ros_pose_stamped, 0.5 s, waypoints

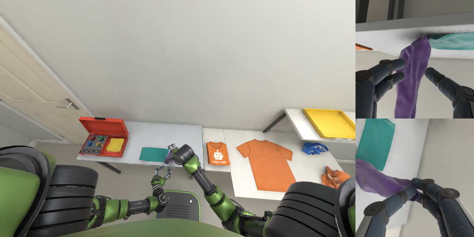R 403 75 293, 64 46 -62, 54 30 79, 0, tips 0 -5 145, 12 3 147, -12 1 147. L 319 117 94, 85 -26 -47, 29 96 1, 30, tips 0 24 145, 12 -23 146, -12 -23 147. Base. Camera 105 7 1036, 59 5 -81, 8 -100 0
right_pose: {position: {x: 0.4033, y: 0.0749, z: 0.2929}, orientation: {x: 0.436, y: 0.786, z: 0.398, w: 0.185}}
right_gripper: {position: 0.0000}
right_thumb: {thumb_x: 0.0000, thumb_y: -0.0055, thumb_z: 0.1447}
right_index: {index_x: 0.0115, index_y: 0.0027, index_z: 0.1471}
right_middle: {middle_x: -0.0115, middle_y: 0.0010, middle_z: 0.1469}
left_pose: {position: {x: 0.3186, y: 0.1173, z: 0.0938}, orientation: {x: 0.129, y: 0.847, z: -0.074, w: 0.510}}
left_gripper: {position: 0.0297}
left_thumb: {thumb_x: 0.0000, thumb_y: 0.0241, thumb_z: 0.1453}
left_index: {index_x: 0.0115, index_y: -0.0229, index_z: 0.1464}
left_middle: {middle_x: -0.0115, middle_y: -0.0225, middle_z: 0.1466}
base: {forward: 0.0000, left: 0.0000, turn_left: 0.000}

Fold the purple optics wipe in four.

right_pose: {position: {x: 0.4032, y: 0.0750, z: 0.2928}, orientation: {x: 0.437, y: 0.785, z: 0.398, w: 0.185}}
right_thumb: {thumb_x: 0.0000, thumb_y: 0.0150, thumb_z: 0.1332}
right_index: {index_x: 0.0115, index_y: -0.0152, index_z: 0.1375}
right_middle: {middle_x: -0.0115, middle_y: -0.0164, middle_z: 0.1370}
left_thumb: {thumb_x: 0.0000, thumb_y: 0.0247, thumb_z: 0.1452}
left_index: {index_x: 0.0115, index_y: -0.0227, index_z: 0.1464}
left_middle: {middle_x: -0.0115, middle_y: -0.0236, middle_z: 0.1465}
base: {forward: 0.0000, left: -0.0001, turn_left: 0.000}
